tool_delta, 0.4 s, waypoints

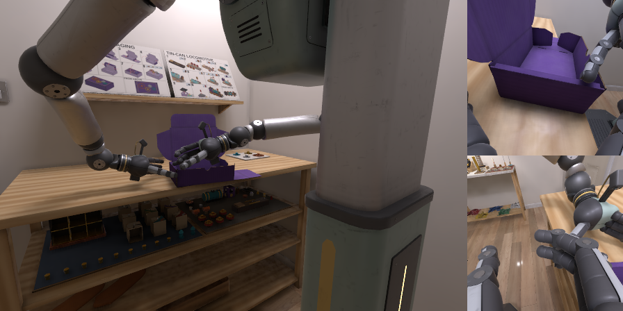R -178 153 728, -85 31 -41, -43 1 90, 57, tips 0 -78 144, 23 -4 138, 0 -4 137, -23 80 145. L -240 215 836, 82 29 49, 53 -6 -85, 126, tips 0 102 126, 23 -100 130, 0 -102 129, -23 -102 129. Base. Camera 1059, 0 18 98, 100 -1 0

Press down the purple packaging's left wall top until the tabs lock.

R495510496495501501499t500500500i500499499m500500500r500499500 L502495514489499503500t500500500i500499499m500500500r500500500 B500500500
